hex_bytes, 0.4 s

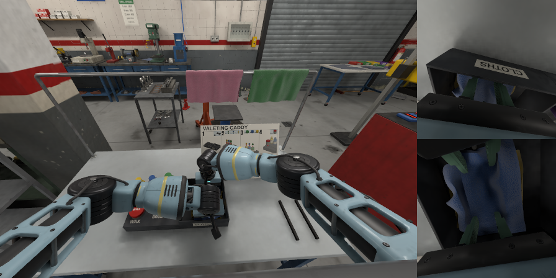R 0 624 376, 1 100 -9, -100 1 -6, 36. L -2 618 270, -1 98 21, -100 0 -7, 35. Base. Camera 1454, 0 62 79, 100 0 0

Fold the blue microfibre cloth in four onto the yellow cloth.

800800800800800800BAC8028057FE800800800BC3800800800
